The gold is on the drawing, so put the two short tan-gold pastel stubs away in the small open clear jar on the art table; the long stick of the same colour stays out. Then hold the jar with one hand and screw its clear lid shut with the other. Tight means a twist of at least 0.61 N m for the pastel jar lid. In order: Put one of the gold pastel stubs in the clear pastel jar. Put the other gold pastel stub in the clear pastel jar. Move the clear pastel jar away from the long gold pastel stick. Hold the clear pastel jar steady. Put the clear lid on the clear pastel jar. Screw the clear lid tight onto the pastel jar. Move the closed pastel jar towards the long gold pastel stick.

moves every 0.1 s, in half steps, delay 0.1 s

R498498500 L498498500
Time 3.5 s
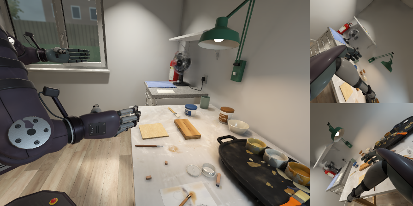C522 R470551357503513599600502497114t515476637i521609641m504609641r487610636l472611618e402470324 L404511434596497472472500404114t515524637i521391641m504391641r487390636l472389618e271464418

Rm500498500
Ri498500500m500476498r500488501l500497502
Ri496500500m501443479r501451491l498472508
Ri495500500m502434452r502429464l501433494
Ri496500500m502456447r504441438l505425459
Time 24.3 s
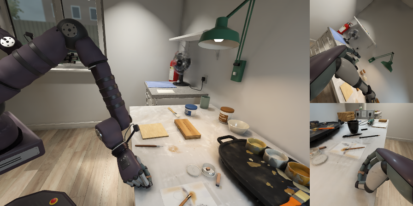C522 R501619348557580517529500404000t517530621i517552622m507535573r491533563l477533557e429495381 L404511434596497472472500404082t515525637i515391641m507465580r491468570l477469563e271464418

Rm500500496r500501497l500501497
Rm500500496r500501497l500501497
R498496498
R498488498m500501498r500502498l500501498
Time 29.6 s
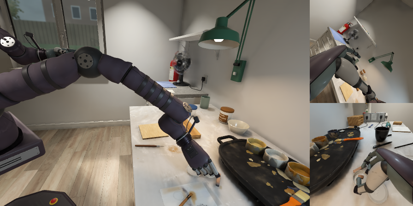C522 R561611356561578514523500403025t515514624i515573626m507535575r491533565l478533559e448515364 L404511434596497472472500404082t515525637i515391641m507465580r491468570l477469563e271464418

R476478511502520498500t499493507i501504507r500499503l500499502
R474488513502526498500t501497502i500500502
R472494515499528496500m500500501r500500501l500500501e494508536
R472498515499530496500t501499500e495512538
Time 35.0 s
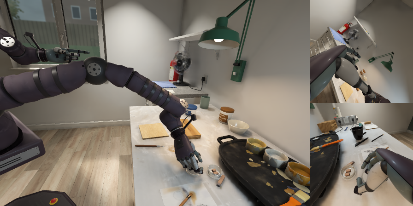C522 R553613359565574486479501402016t515518622i516563623m506535580r491532570l478532563e448523375 L404511434596497472472500404082t515525637i515391641m507465580r491468570l477469563e270464418

Rt500498500i500495500
Rt500497500i500495500
Ri500495500
Ri501495500
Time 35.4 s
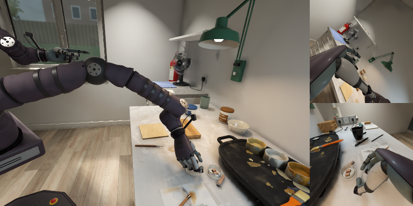C522 R553613359565574486479501402015t515517622i516558623m507535580r491532570l478532563e448523375 L404511434596497472472500404082t515525637i515391641m507465580r491468570l477469563e270464418

Ri501495500
Ri501494500
Ri500494500
Ri500494500
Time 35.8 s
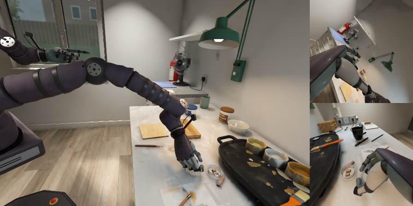C522 R553613359565574486479501402013t515516622i517552623m507535580r491532570l478532563e448523375 L404511434596497472472500404082t515525637i515391641m507465580r491468570l477469563e270464418

Rt500502500i500499499
Rt500505499i501497497m500500498r500501498l500500498
Rt500506499i500497499m500500501r501500500l501500500
Rt501505500m500500501r500500501l501500500
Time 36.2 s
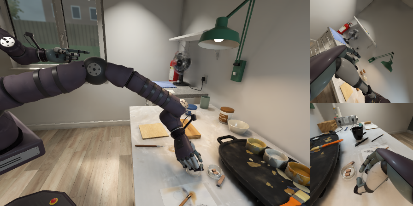C522 R553613359565574486479501402007t515520622i518548622m507535579r491533569l478532562e448523375 L404511434596497472472500404082t515525637i515391641m507465580r491468570l477469563e270464418

Rt501505500i500499501l500500501
Rt501505500
Rt500505500
Rt500502500i499508500
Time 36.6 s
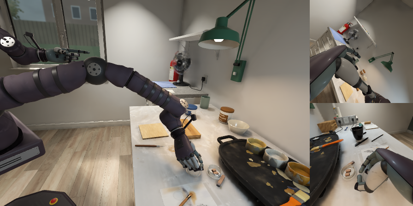C522 R553613359565574486479501402000t516527621i518546623m507535580r491532571l478532563e448523375 L404511434596497472472500404082t515525637i515391641m507465580r491468570l477469563e270464418

R500490498500498502500t499492501i498518500
R503482495501498506500
R509468492502496512500t499493500
R512456490503496516500
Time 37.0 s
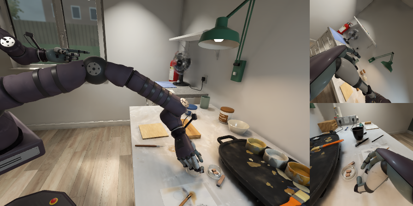C522 R554612358564575487479500402014t516520622i516563623m507535580r491532571l478532563e448523375 L404511434596497472472500404082t515525637i515391641m507465580r491468570l477469563e270464418

R512454490503494518500
R510458490503496514500
R507472495502496510500
hold
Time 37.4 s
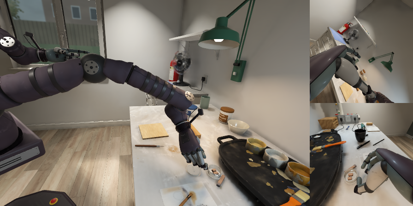C522 R556606357558581489482500402016t515519622i516564623m507535580r491532571l478532563e449521370 L404511434596497472472500404082t515525637i515391641m507465580r491468570l477469563e270464418

R500492498
hold
hold
hold
Rt501498502i499504503m500500502
